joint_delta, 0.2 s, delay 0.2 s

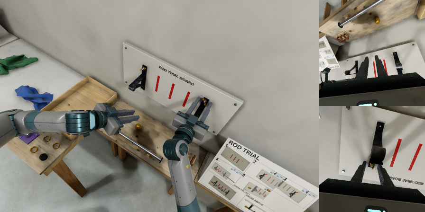R joints 33 13 -42 108 -30 -58 48, 776 -68 379, 100 5 0, -5 100 -6, 44. L joints 29 40 -43 140 13 -81 47, 585 156 287, 81 -25 -53, 30 96 0, 25. Torso joints 910. Base. Camera 231 -115 951, 56 25 -79, 56 -82 14

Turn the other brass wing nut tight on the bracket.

R613590327499507416152500 B500500500
